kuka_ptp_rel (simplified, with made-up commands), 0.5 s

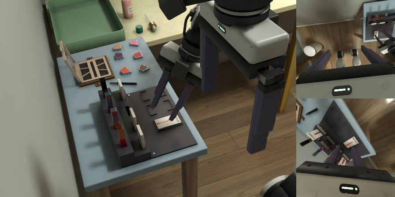R joints 44 71 -58 128 50 -74 15, 449 -306 60, 45 -2 -89, -59 75 -31, 47. L joints 117 6 -92 76 -64 98 -109, 440 -18 311, 0 0 -100, 0 -100 0, 128. Torso joints 261. Base. Camera 652 300 691, -19 -71 -68, -94 34 -9

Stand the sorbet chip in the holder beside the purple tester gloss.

R: PTP_REL {A1 -1.01, A2 -5.77, A3 5.14, A4 -6.73, A5 8.82, A6 -9.15, A7 33.10}
